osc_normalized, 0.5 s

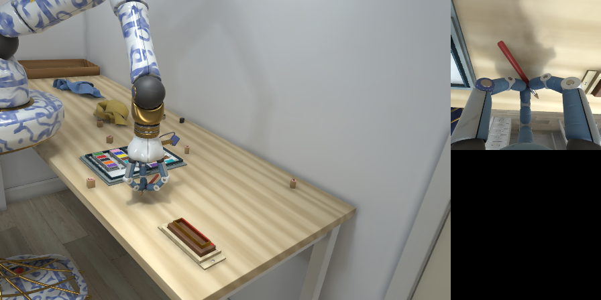R 272 -401 33, -1 -1 -100, -42 -91 1, 4, tips 0 -9 133, 13 7 133, -7 3 133. Base. Camera -162 -1103 517, 65 65 -40, 74 -66 12

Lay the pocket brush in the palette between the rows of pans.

[0.065, 0.597, 0.195, -0.079, 0.077, 0.705, 1.00, 0.000, 0.006, 0.001, -0.013, -0.006, -0.001, 0.006, 0.000, -0.006, 0.000, 0.000, 0.000]
